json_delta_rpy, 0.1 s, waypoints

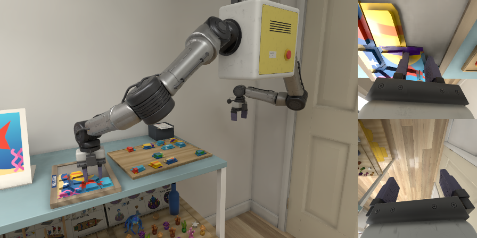R 338 -356 940, 0 0 -100, 0 -100 0, 94. L 256 629 894, 0 0 -100, -33 -94 0, 37. Base. Camera -565 892 1287, 75 -62 -23, -64 -77 -2

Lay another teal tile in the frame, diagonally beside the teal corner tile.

{"right": {"position": {"x": -0.1, "y": -0.2, "z": 1.1}}, "left": {"position": {"x": 0.0, "y": 1.2, "z": -0.1}, "rotation": {"roll": 0.0, "pitch": -0.1, "yaw": 0.8}, "grip": 0.42}}
